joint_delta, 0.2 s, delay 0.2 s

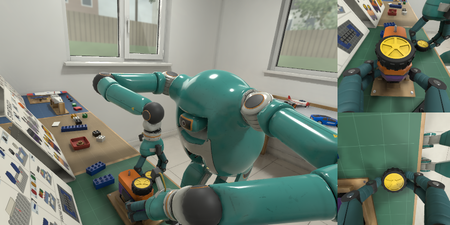R joints 115 36 -83 115 89 -81 -76, 362 24 821, -1 -1 -100, -100 0 1, 50, tips 0 -34 146, 12 32 147, -12 33 147. L joints 74 83 -59 106 -41 48 -166, 476 155 856, 0 -82 -58, -100 1 -1, 45, tips 0 32 145, 12 -31 146, -12 -30 146. Torso joints 388. Base. Camera 710 515 1255, -61 -73 -31, -78 63 6

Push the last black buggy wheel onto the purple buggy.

R506502507498510495497481t500535486i500473492m500472492 L499497497498497499500485t500467488i500525492m500525492 B500500500
